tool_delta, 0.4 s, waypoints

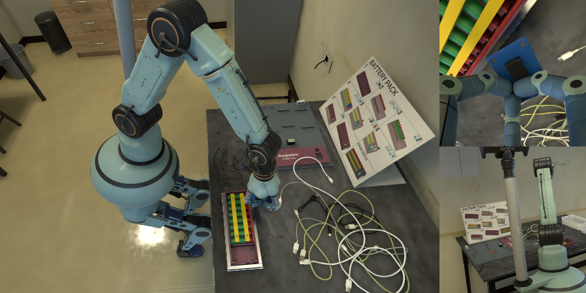R 103 790 412, 6 99 -10, 98 -4 22, 3, tips 0 -10 132, 8 5 132, -8 5 132. Base. Camera 880, -4 77 64, 100 5 0

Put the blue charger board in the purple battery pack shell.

R400431520502491464497t500504498i495498497m503497498 B500500500
